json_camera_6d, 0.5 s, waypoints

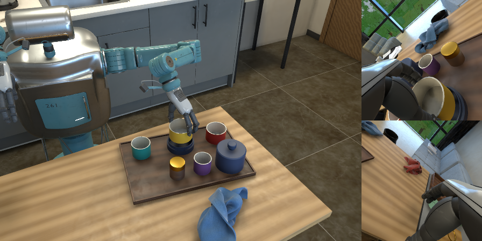R -501 -40 965, -1 78 62, 31 59 -74, 96, tips 15 -12 123, 21 106 124, 4 106 125. L 1 20 1130, -1 78 62, -73 -43 53, 76, tips 15 0 125, 21 -91 126, 4 -91 125. Base. Camera 823, 1 -78 -62
{"right": {"position": [-0.501, -0.040, 0.965], "rotation": [0.951, -0.184, 0.250, 0.310, 0.594, -0.742], "gripper": 0.096, "thumb": [0.015, -0.012, 0.123], "index": [0.021, 0.106, 0.124], "middle": [0.004, 0.106, 0.125]}, "left": {"position": [0.001, 0.020, 1.130], "rotation": [-0.685, 0.447, -0.576, -0.729, -0.430, 0.533], "gripper": 0.076, "thumb": [0.015, 0.000, 0.125], "index": [0.021, -0.091, 0.126], "middle": [0.004, -0.091, 0.125]}, "base": [0.000, 0.000, 0.000]}

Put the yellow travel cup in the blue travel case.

{"right": {"position": [-0.501, -0.040, 0.965], "rotation": [0.951, -0.184, 0.250, 0.310, 0.594, -0.742], "gripper": 0.096, "thumb": [0.015, -0.012, 0.123], "index": [0.021, 0.106, 0.124], "middle": [0.004, 0.106, 0.125]}, "left": {"position": [0.001, 0.028, 1.135], "rotation": [-0.683, 0.438, -0.584, -0.730, -0.430, 0.531], "gripper": 0.061, "thumb": [0.015, -0.020, 0.126], "index": [0.020, -0.078, 0.126], "middle": [0.004, -0.084, 0.125]}, "base": [0.000, 0.000, 0.000]}
